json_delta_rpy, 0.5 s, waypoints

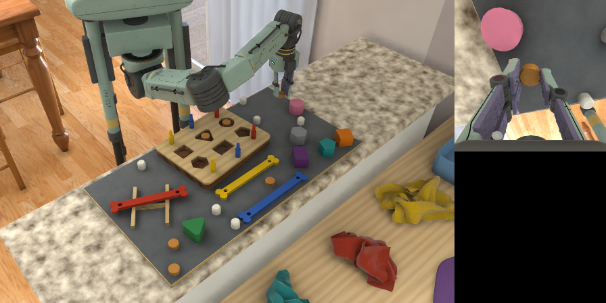R 340 438 77, 0 0 -100, 19 -98 0, 24. Base. Camera 1500 -88 954, -71 20 -68, 28 96 0

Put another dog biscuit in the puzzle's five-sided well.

{"arm": {"position": {"x": 105.0, "y": -140.1, "z": 24.2}, "rotation": {"roll": -0.3, "pitch": 0.2, "yaw": 0.0}, "grip": 0.18}, "base": {"forward": -0.2, "left": 0.0, "turn_left": 0.0}}
